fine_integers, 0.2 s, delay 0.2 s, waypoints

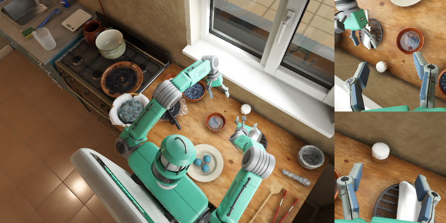R 623 -16 133, 78 28 -55, 34 -94 0, 92. L 573 161 286, -10 -45 -89, -56 76 -32, 80. Base. Camera -53 -284 1556, 25 41 -88, 72 -68 -11
62316,-1615,13279,-25934,-4521,-13909,9232,57254,16138,28590,8036,-27273,6102,8000,0,0,0

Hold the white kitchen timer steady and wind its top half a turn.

64376,566,11779,-25440,-4718,-14342,9232,59476,12664,26590,4368,-29257,4209,7999,5,18,-2
